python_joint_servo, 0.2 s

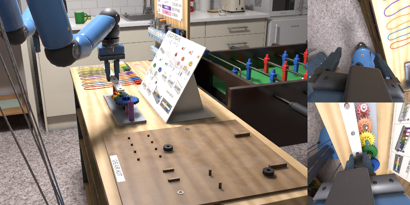R joints -35 12 95 0 -106 -36, 427 33 137, 0 0 -100, 95 -31 0, 23. L joints 50 12 101 0 -113 -13, 349 538 174, 0 0 -100, 60 -80 0, 94. Torso joints 789. Base. Camera -214 -1207 524, 52 78 -34, 83 -56 -3
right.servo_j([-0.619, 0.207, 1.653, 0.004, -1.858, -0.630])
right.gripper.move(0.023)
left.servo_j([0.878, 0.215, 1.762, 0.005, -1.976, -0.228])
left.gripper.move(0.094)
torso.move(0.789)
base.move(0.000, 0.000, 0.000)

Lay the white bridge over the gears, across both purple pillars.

right.servo_j([-0.610, 0.215, 1.639, 0.004, -1.852, -0.640])
right.gripper.move(0.000)
left.servo_j([0.878, 0.216, 1.760, 0.005, -1.976, -0.228])
